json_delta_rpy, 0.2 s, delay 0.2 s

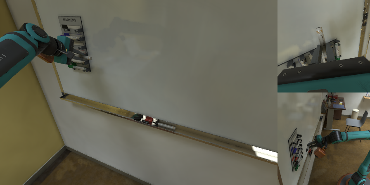R 513 393 1234, 82 30 -48, -45 -17 -87, 15. Camera 221 -278 1432, 63 59 -52, 69 -73 1

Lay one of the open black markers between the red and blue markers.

{"arm": {"position": {"x": -3.6, "y": 27.5, "z": 12.3}, "rotation": {"roll": 1.7, "pitch": -4.7, "yaw": -0.3}, "grip": 0.00}}
